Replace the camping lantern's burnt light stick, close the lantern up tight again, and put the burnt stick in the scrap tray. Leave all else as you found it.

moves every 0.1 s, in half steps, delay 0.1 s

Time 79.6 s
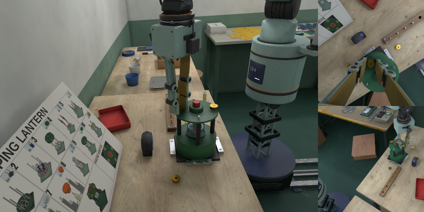C530 R512585400500600500577500563031e577434473

R500500500500584500500
R500500500500586500500
R500500500500572500469
R500500500500542500500
hold
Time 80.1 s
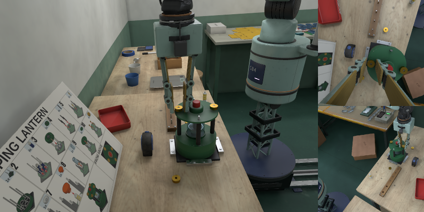C530 R512585400500600500600500499031e577434473

hold
hold
hold
hold
hold
R500500500500466500500
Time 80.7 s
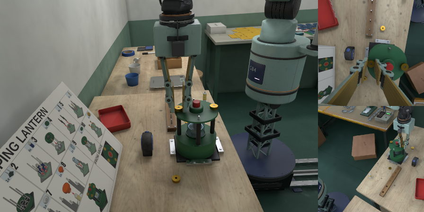C530 R512585400500600500600500497023e577434473

R500500500500430500500
R500500500500414500500
R500500500500414500500
R500500500500414500500
R500500500500414500500
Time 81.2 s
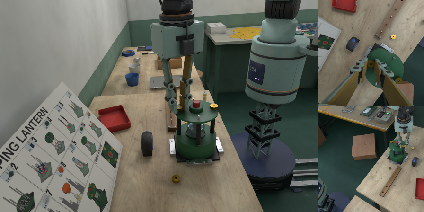C530 R512585400500600500587500549023e577434473

R500500500500414500500
R500500500500414500500
R500500500500414500500
R500500500500414500500
R500500500500414500500
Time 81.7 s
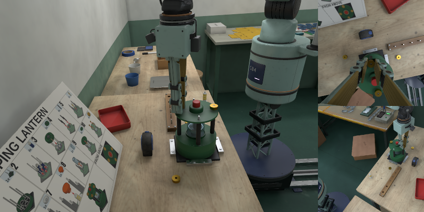C530 R512585400500600500528500596023e577434473

R500500500500414500500
R500500500500414500500
R500500500500414500500
R500500500500414500500
R500500500500414500500
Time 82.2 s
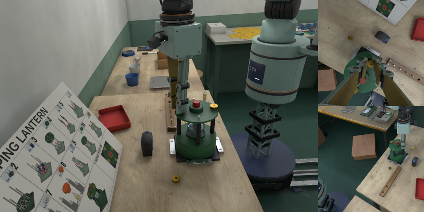C530 R512585400500600500446500584023e577434474

R500500500500414500500
R500500500500414500500
R500500500500412500500
R500500500500412500500
R500500500500414500500
